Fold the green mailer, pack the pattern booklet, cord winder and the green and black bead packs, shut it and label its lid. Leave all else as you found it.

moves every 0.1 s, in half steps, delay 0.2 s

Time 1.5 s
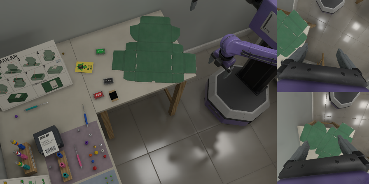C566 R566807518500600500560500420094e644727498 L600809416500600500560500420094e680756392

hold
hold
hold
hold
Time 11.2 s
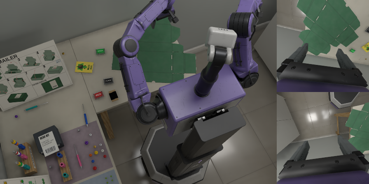C566 R640806490500600500407500463094e601726420 L531815489495599512410501456094e487758413

L508548555548486496500
L523546554552488489500
L537540555556494480500
L543530557563502473500
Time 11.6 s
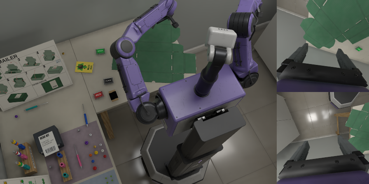C566 R640806490500600500407500463094e601726420 L532823498493593536414512450094e483763414

L539512554571518469500
L534492542577534468500
L538472521577548468500
L550450497575556466500e413562458
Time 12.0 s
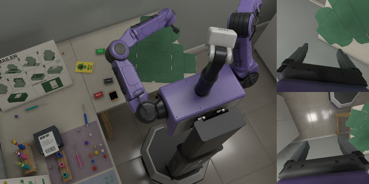C566 R640806490500600500407500463094e601726420 L538826508509573567416542466094e474770412

L563426483568558462500e435544463
L571414477554558459500e456522470
L573420465537560461500e474510480
L569444448522562468500e481504483
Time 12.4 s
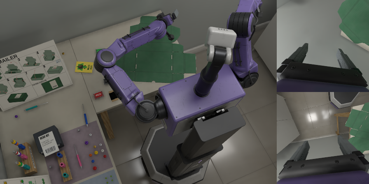C566 R640806490500600500407500463094e601726420 L547816507544538582423563512094e463777407

L558474431506566481500
L543510415491566496500e487498487
L523544407477562511500e487498487
L499574405467554528500e489494487
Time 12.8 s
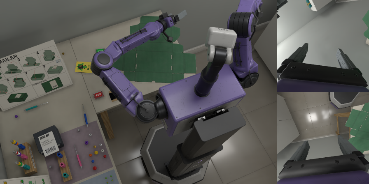C566 R640806490500600500407500463094e601726420 L557809497574524563442571541094e460777404

L471598411460544542500e489494487
L442610421455532554500e490492488
L414616434454520561500e492494490
L389614449456506568500e492494490
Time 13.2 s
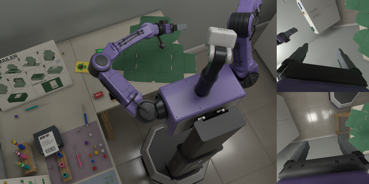C566 R640806490500600500407500463094e601726420 L555823482581548534441569542094e458777402

L371604463462496571500e492496490
L360592475469486573500e492496490
L356576484476480570500e495494493
L358558493481476567500e495494493
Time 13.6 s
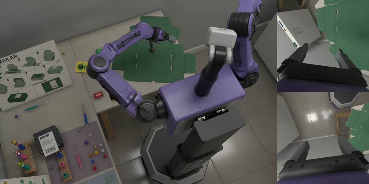C566 R640806490500600500407500463094e601726420 L536840475557580519419551529094e456776400

L365542501487474561500e497490493
L376528503492474556500e499492496
L392516507495476548500e499494496
L410508507500480539500e498498498
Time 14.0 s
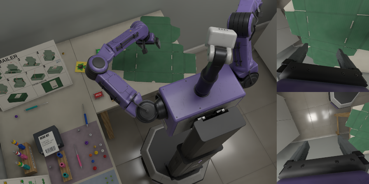C566 R640806490500600500407500463094e601726420 L514849474523596516403521513094e455775398

L431502505501484531500e498498498
L452500504502488521500
L473500502
L487500501501496506500
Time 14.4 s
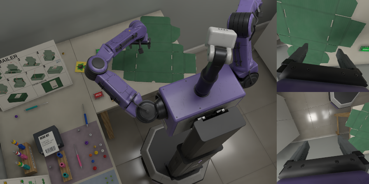C566 R640806490500600500407500463094e601726420 L502850475503598517400503503094e455775398

hold
hold
hold
hold
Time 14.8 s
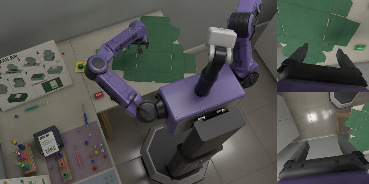C566 R640806490500600500407500463094e601726420 L500850475500598517400500501094e455775398

R497506497498500500500
R491518494492498498500e501502506
R482538488485494495500e503504513
R472558479475490490500e505506522
R463576471468486487500e506508528
R453590461463482482500e507510534
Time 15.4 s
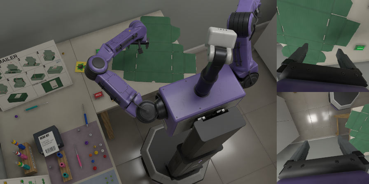C566 R639810489502600495408499461094e601726422 L500850475500598518400500501094e455775398

R445602451460476479500e507514541
R437606443460470477500e508518545
R430608437461462475500e510520549
R420606435465456474500e511524550
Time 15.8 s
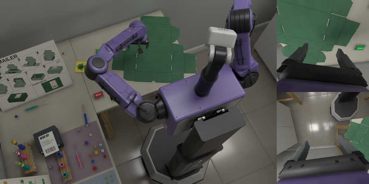C566 R631825482514596475413500451094e602729428 L500850475500598518400500501094e455775398

R412602433472448477500e513526552
R402596435479442483500e515528553
R389586436488438491500e517528551
R377576438496436501500e520530549
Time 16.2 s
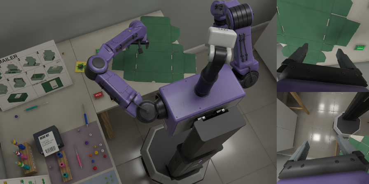C566 R618842471535586463428500431094e603733437 L500850475500598517400500501094e455775398

R364564441504436511500e521530546
R351550440509440523500e521528544
R341532440515446532500e522528540
R337516441516452540500e525526536
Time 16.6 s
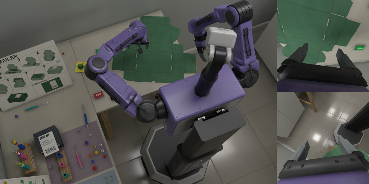C566 R598855461547585476458498409094e606738445 L500850475500598517400500501094e455775398

R339498442517458545500e525526534 L500500500
R347484443516464549500e524524530
R358472446514472548500e523520526
R376466452510478545500e522518521
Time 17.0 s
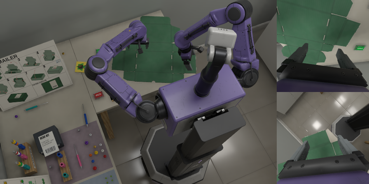C566 R572857452532595496484501401094e609742450 L500850475500598517400500501094e455775398

R397464458507484541500e518516518
R421466466505488532500e517512514
R446474476503492523500e512508511
R470484487e509506506
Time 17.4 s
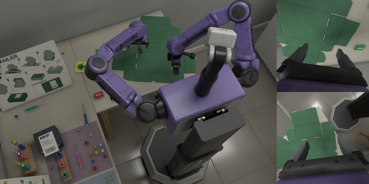C566 R551852444508600505496505400094e611745453 L500850475500598517400500501094e455775398

R487492495501498506500e505502503
hold
hold
hold
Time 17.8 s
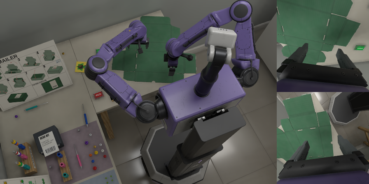C566 R546849441500600506498506400094e612745454 L500850475500598517400500501094e455775398

R486530499 L523528499
R471560500 L548558498
R461582501e427546514 L568582499e531534544
R459586501e429550513 L570584499
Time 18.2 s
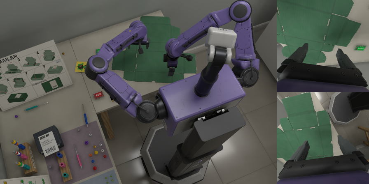C566 R544853441500600506498506400094e609747454 L503853475500598518400500501094e456776400

R469562499 L551562499
R484534498
L511510496
hold
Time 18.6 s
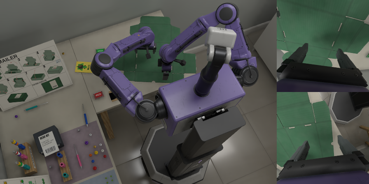C566 R539864442501600506498506400094e599754456 L512865475500599517400500501094e461781406

hold
hold
R498520502 L502524502500502500500
R498540502500502500500 L501548504500504500500
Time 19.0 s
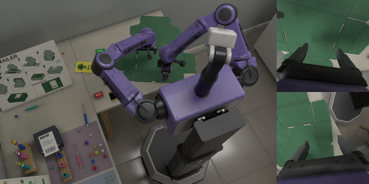C566 R539864441500600506498506400094e599754456 L512865475500598518400500501094e461781406

R496556499500504500500 L503568505
R498560502e470534506 L500572508500504500500
R498548502e478528507 L501560504
R500534502500502502500e487522505 L500544502e505530505
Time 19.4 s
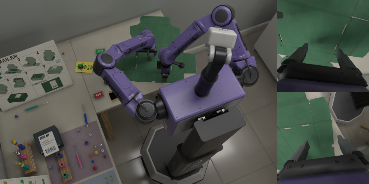C566 R538872442501600506497506400094e595758456 L513874475500599517400500503094e463785408

R500522500e491514504 L500530500
R500518500e493512503 L500524500
R500516502 L500522500
R500516502 L500522500
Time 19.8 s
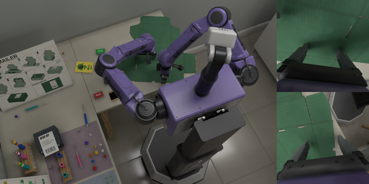C566 R538877442500600506496506400094e593761457 L513880476501599517400500504094e463789409

R501512504 L500524500
hold
hold
hold
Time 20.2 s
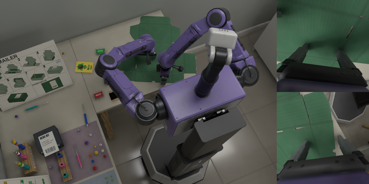C566 R538879442500600506496506400094e592762457 L513880476501598518400500504094e464790409

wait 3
R497502505
R496502507
hold
hold
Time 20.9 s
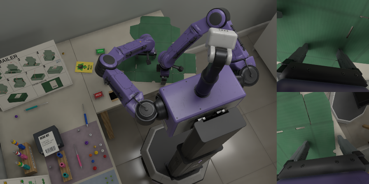C566 R538879442500600506496506400094e592763457 L513880476500598518400500504094e464790409

hold
R499506504
R502510502
R502514502
R502516502
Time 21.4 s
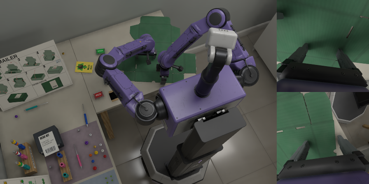C566 R538879442500600506496506400094e592763458 L513880476500598518400500504094e464790409

hold
hold
R500504510
R498504516
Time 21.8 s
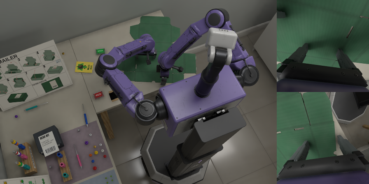C566 R538881442500600506496506400094e591764458 L513880476500598518400500504094e464790409

R500504520
R499502522
R500502520
hold
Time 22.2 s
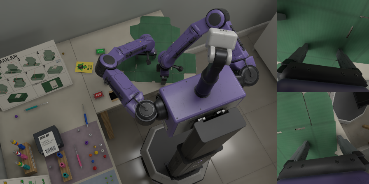C566 R538881444500600505496505400094e592764458 L513880476500598518400500504094e464790409

R499498514
R499492514
R498484516
R498476516
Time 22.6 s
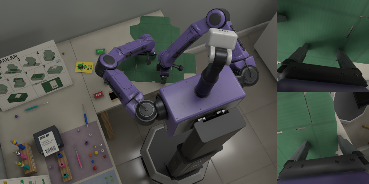C566 R539881444500600505496505400094e593764459 L513880476500598518400500504094e464790409

R500468520e518482500
R499462524e522480501
R499460533e528480502
R499460533504500499500e525478499
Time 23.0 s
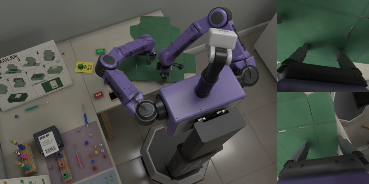C566 R539876444500600505496505400094e595762459 L513880476501598518400500504094e464790409

R497472512508500500500
R497490487515500499500
R498518465523500499500
R498538463527500498500
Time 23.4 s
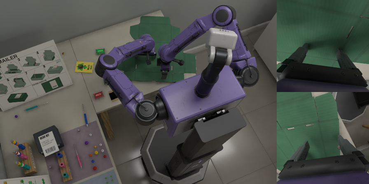C566 R539871446500600508496508400094e597758457 L513880476500598518400500504094e463790409

R499544475525500499500
R497538493516500500500
R500524508510500500500
R500512518
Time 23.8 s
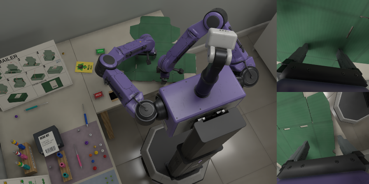C566 R538877441501598522496522402094e584756448 L513880476500598518400500504094e464790409

R501502523506500499500e502500502
R499496522506500499500e502498500
R500486518508500500500
R499478514508500500500
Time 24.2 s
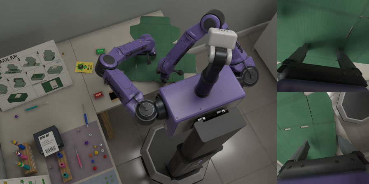C566 R539878443501597525496525403094e583756448 L513880476500598518400500504094e464790409

R498468516510500500500
R499462522513500499500
R502460529513500499500
R504458536515500499500
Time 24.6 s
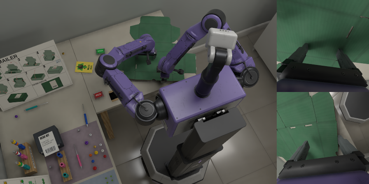C566 R539873445501595530496530405094e584752445 L513880476500598518400500504094e464790409

R510464539
R516472540510500500484
R522484538e522486503
R523492536504500499468e521490507
